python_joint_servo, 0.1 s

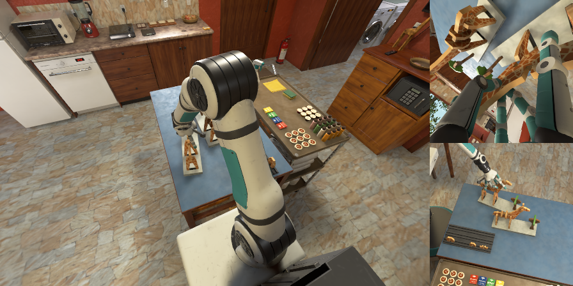R joints -8 28 115 -73 15 2, 669 27 243, 55 -17 -82, 26 96 -2, 7, tips 0 -12 146, 100 -33 140, 6 9 146, -6 9 146, -90 -29 145. Torso joints 839. Base. Camera 12 156 929, 57 -26 -78, -41 -91 0
arm.servo_j([-0.142, 0.486, 2.010, -1.273, 0.255, 0.027])
arm.gripper.move(0.007)
arm.move_thumb(0.000, -0.012, 0.146)
arm.move_index(0.100, -0.033, 0.140)
arm.move_middle(0.006, 0.009, 0.146)
arm.move_ring(-0.006, 0.009, 0.146)
arm.move_little(-0.090, -0.029, 0.145)
torso.move(0.839)
base.move(0.000, 0.000, 0.000)

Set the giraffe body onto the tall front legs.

arm.servo_j([-0.144, 0.499, 2.010, -1.318, 0.253, 0.074])
arm.gripper.move(0.021)
arm.move_thumb(0.000, 0.018, 0.122)
arm.move_index(0.100, -0.032, 0.140)
arm.move_middle(-0.007, -0.018, 0.123)
arm.move_ring(0.006, -0.017, 0.125)
arm.move_little(-0.089, -0.029, 0.145)
